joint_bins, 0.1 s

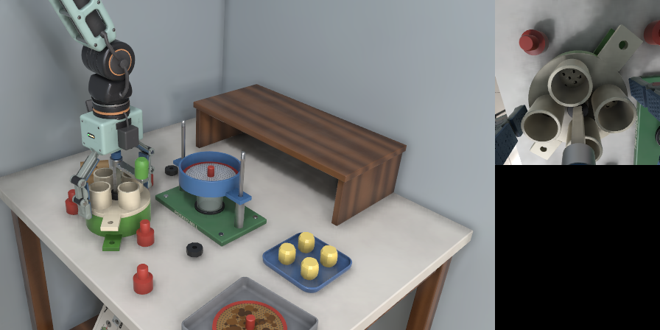R joints -24 33 -11 121 12 28 84, 424 106 43, -1 0 -100, 98 19 -1, 136. Torso joints 328. Base. Camera -9 -680 607, 62 63 -48, 73 -68 6

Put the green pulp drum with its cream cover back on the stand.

128 128 128 128 128 128 128 194 128 128 128 128
